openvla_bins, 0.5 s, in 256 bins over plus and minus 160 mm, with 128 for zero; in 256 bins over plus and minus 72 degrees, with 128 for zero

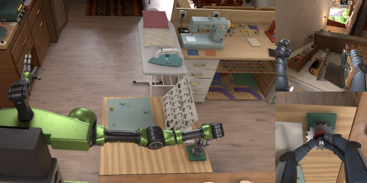R 403 319 1562, -7 70 71, 19 71 -68, 17, tips 0 -19 146, 12 15 147, -12 16 148. L -699 -191 1637, 5 -90 43, -6 43 90, 126, tips 0 75 145, 12 -74 147, -12 -74 147. Base. Camera 2203, 7 -70 -71

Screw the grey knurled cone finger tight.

128 128 128 122 178 179 1 128 135 125 128 122 126 128 122 126 128 128 128 128 128 128 255 128 128 128 128 128 128 128 128 128 128 128 128
